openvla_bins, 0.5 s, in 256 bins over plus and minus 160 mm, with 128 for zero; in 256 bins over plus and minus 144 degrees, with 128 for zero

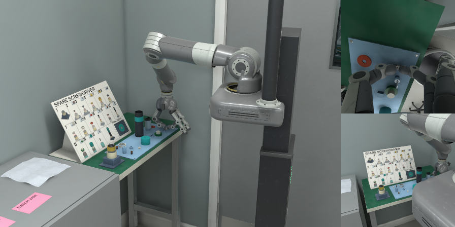R -21 77 2422, 0 94 34, 95 10 -29, 4, tips 0 -16 158, 30 111 168, 0 11 160, -30 111 168. Base. Camera 899, 0 -94 -34

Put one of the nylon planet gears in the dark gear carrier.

124 76 102 128 128 128 0 128 129 128 128 130 126 128 127 128 128 129 127 128 128 128
